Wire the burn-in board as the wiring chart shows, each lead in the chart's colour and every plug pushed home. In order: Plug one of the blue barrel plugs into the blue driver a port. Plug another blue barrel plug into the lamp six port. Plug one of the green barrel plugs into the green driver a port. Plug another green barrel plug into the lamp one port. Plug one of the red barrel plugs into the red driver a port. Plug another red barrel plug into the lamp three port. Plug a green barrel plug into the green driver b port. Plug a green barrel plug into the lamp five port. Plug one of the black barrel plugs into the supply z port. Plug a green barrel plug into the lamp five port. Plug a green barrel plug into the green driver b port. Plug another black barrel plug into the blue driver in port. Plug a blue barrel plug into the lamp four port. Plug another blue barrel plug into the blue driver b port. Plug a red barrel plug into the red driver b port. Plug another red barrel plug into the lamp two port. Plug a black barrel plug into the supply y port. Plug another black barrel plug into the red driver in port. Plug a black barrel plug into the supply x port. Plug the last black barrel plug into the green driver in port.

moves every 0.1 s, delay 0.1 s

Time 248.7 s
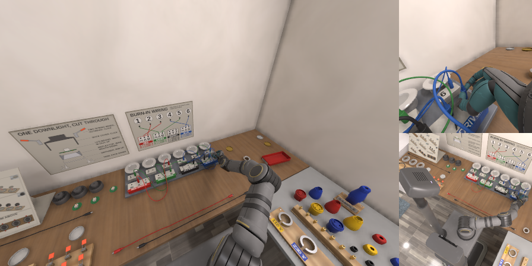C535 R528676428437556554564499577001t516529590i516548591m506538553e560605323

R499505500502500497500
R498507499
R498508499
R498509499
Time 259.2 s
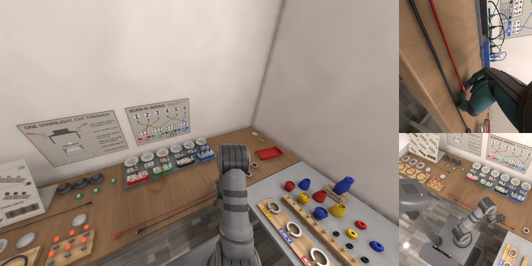C536 R538693370549584523458499591001t514529590i516549590m506536560e525576316

R501489499
R501481500t502515491i503486491m500500497
R500475500t502511494i502490494
R500471500t501508496i501493496m500500497
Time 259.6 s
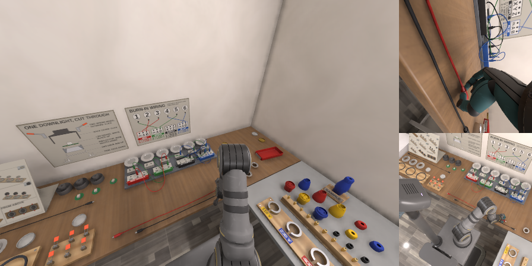C536 R538690369549584523458500591001t514529590i515548592m506537557e525574314

R500474500
R500482500m500501498
hold
hold
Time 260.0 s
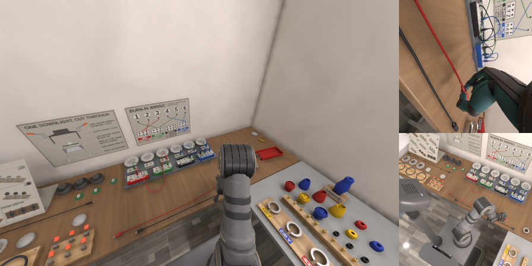C536 R538682369549584523458500591001t514529590i515548592m506537554e524568308

hold
hold
R497488501500503505500
R491477502501505510500
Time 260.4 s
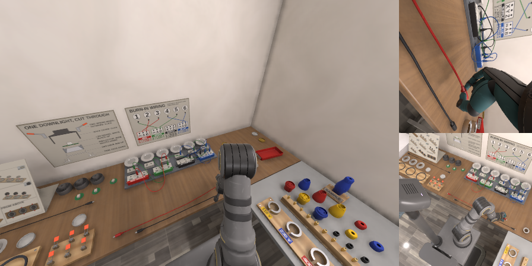C536 R538681369549584523458500591002t514529590i515548592m506538553e524568307

R480467503502508516500
R468464503503510519500
R457465503503512522500
R449469504503512523500
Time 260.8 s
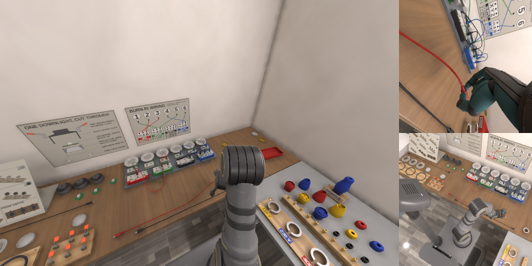C536 R531672370537590521467492594002t514529590i515548592m506538553e525563299

R445473504504512524500i502492495
R443477505504512524500t501510494i502490494
R442480505504512524500t502512493i503489493
R442482506503512524500t502514492i503487492
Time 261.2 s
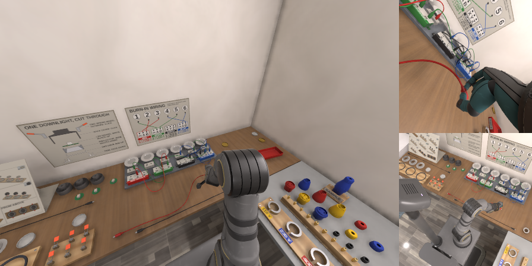C536 R514664371516596521483481597002t514529590i515548591m506538553e522559292

R441484506503512524500t502516491i503486491
R441486506503512524500t503517489i504484489
R440487506504512524500
R440489506504512524500
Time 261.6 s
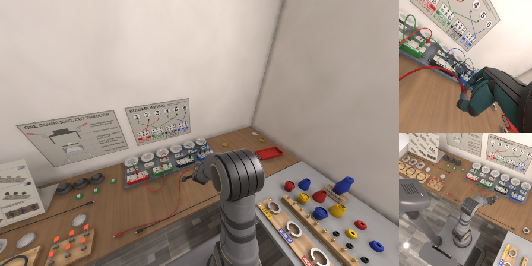C536 R495659373494597524502476597001t514529590i515548591m506538553e519559290

R440489507504512524500e490506513
R440490507503512524500
R440491508503512524500
R440492508503512524500
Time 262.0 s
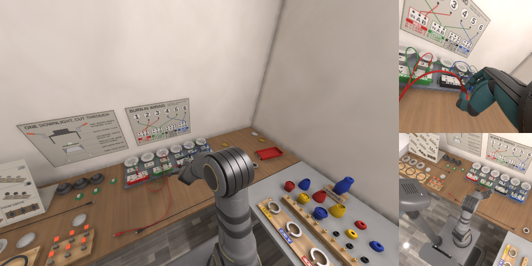C536 R476656375473592530521475595001t515529590i515548591m506538553e515561294

R440493509504512524500
R439494509504512524500
R440495510504513524500
R439495510504513524500
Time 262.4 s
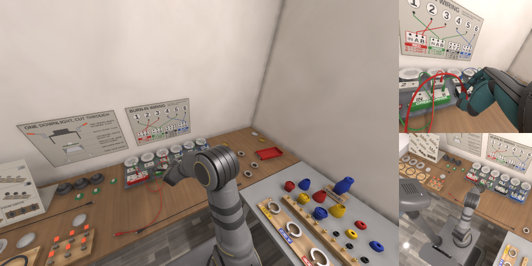C536 R456653378456581538539479590001t515529590i515548591m506538553e510565300

R440496510504512524500
R440497511504512524500
R440499512504512524500
R440501513503512523500
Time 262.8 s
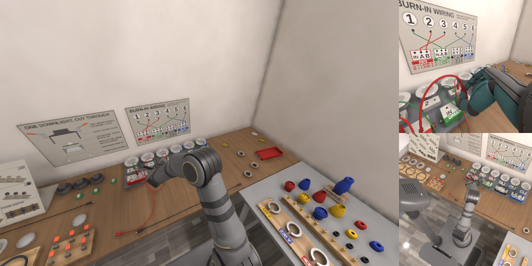C536 R437652382443566548555487583001t515529590i515548591m506538553e502572307

R438506516503509518500
R438513517502506512500
R447529517
R459543514t500517489
